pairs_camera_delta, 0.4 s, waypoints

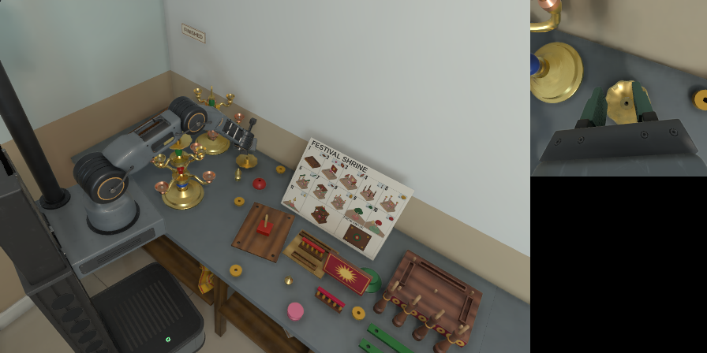R -83 -139 1581, 2 5 100, 99 16 -2, 41. Base. Camera 1879, 9 -71 -70

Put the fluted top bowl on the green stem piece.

position x=+5 y=+15 z=+7 rotation rx=-0.3 ry=+0.2 rz=+0.1 grip=-3 | base forward=+0 left=+0 turn_left=+0.0
